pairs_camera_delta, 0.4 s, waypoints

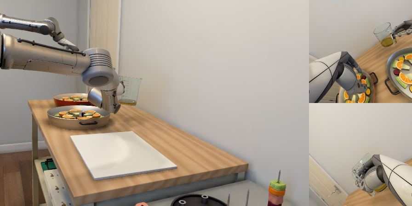R -217 -96 1439, -34 -16 92, 93 -18 31, 4, tips 18 44 133, 25 65 135, 6 62 134, -11 60 130. L -467 -215 1568, -6 98 18, -87 4 -50, 24, tips 14 -23 134, 16 -79 136, 7 -47 80, -11 -43 71. Base. Camera 385, 7 -98 -19

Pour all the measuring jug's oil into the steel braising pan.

R: position x=-93 y=-14 z=-33 rotation rx=-0.7 ry=+2.5 rz=+2.6 grip=-4 thumb thumb_x=+0 thumb_y=+18 thumb_z=-8 index index_x=-2 index_y=-16 index_z=-6 middle middle_x=+0 middle_y=-4 middle_z=-2 ring ring_x=+0 ring_y=-1 ring_z=+0 | L: position x=+0 y=+0 z=+0 thumb thumb_x=+0 thumb_y=+0 thumb_z=+0 index index_x=+0 index_y=+0 index_z=+0 middle middle_x=+0 middle_y=+0 middle_z=+0 ring ring_x=+0 ring_y=+0 ring_z=+0 | base forward=+0 left=+0 turn_left=+0.0
